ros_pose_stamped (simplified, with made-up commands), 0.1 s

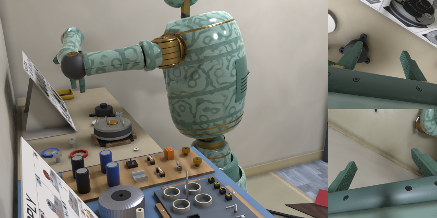R 35 -523 752, -2 -1 -100, 0 100 -1, 110. L 521 210 940, 0 0 -100, 88 -48 0, 76. Base. Camera -416 1379 1328, 40 -86 -32, -91 -41 -3
right_pose: {position: {x: 0.0351, y: -0.5229, z: 0.7523}, orientation: {x: 0.001, y: -1.000, z: 0.006, w: 0.009}}
right_gripper: {position: 0.1100}
left_pose: {position: {x: 0.5212, y: 0.2097, z: 0.9395}, orientation: {x: -0.860, y: -0.510, z: 0.002, w: 0.002}}
left_gripper: {position: 0.0762}
base: {forward: 0.0000, left: 0.0000, turn_left: 0.000}

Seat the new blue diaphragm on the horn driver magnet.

right_pose: {position: {x: 0.0345, y: -0.5232, z: 0.7521}, orientation: {x: 0.001, y: -1.000, z: 0.006, w: 0.008}}
left_pose: {position: {x: 0.5204, y: 0.2092, z: 0.9401}, orientation: {x: -0.860, y: -0.511, z: 0.001, w: 0.001}}
base: {forward: -0.0285, left: 0.0082, turn_left: 0.117}
